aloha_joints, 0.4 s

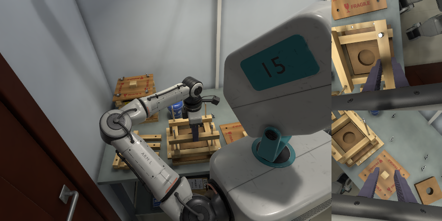R joints 124 61 -80 125 -70 96 -131, 378 -207 270, 36 13 -92, 34 -94 0, 40. L joints 123 25 -104 107 119 -83 -34, 382 71 165, 0 0 -100, -94 34 0, 25. Torso joints 272. Base. Camera -154 321 846, 73 -19 -66, -37 -92 -14
[2.146, 0.443, -1.810, 1.866, 2.075, -1.457, -0.588, 0.20, 2.159, 1.056, -1.402, 2.188, -1.223, 1.675, -2.284, 0.31, 0.272, 0.000, 0.000, 0.000]

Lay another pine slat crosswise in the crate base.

[2.063, 0.440, -1.871, 1.924, 1.970, -1.359, -0.544, 0.28, 2.158, 1.058, -1.403, 2.190, -1.225, 1.673, -2.283, 0.31, 0.273, 0.000, 0.000, 0.000]
